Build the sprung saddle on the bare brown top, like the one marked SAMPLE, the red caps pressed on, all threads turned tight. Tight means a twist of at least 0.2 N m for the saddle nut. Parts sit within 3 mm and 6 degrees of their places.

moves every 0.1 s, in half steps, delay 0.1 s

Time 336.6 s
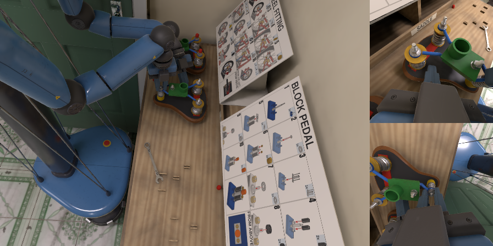C559 R500689401500600500412500453017e439643351 L526702411535568435412501453000e427647441

R502500500500384500500
R500500500500382500500
R500500500498382500500
R500500500498384500500
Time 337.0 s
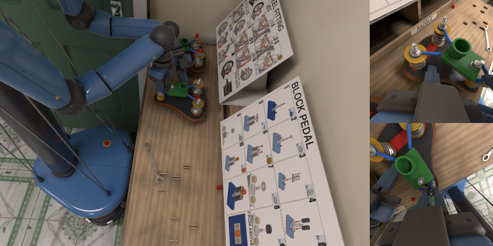C559 R500689401500600500481500402017e439643351 L526702411535568435412501453000e427647441

R502500500500384500500
R502500500500382502500
R502500500500382500500
R502500500500384500500
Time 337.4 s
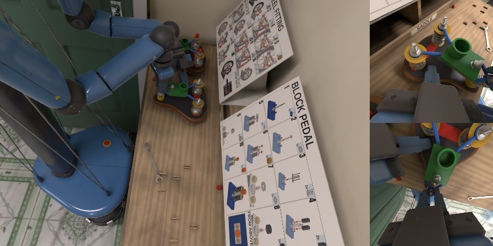C559 R500689401500600500564500423017e439643351 L526702411535568435412501453000e427647441

R500500500500384500500
R500500502500384500500
R500500500500382500500
R502500500500382500500
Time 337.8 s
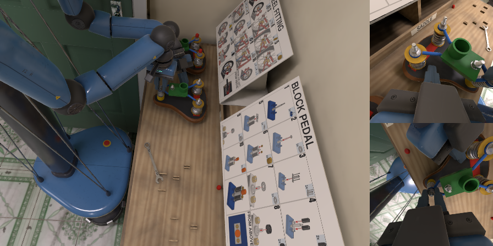C559 R500689401500600500600500500017e439643351 L526702411535568435412501453000e427647441

R502500500500384500500
R502500500500384500500
R500500500500382500500
R500500500500382500500
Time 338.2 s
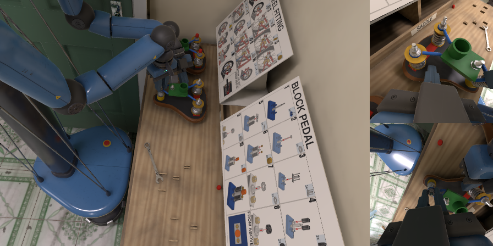C559 R500689401500600500563500577017e439643351 L526702411535568435412501453000e427647441

R500500500500384500500
R502500500500384500500
R502500502500392500482
R500502502500432500500
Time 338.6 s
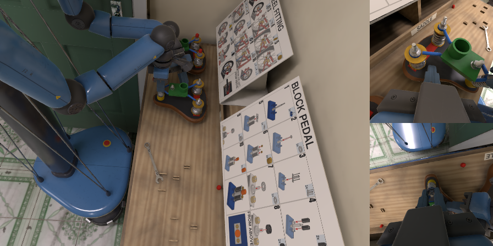C559 R500689401500600500481500598017e439643351 L526702411535568435412501453000e427647441

R500502500
R500500500500496500500
hold
hold
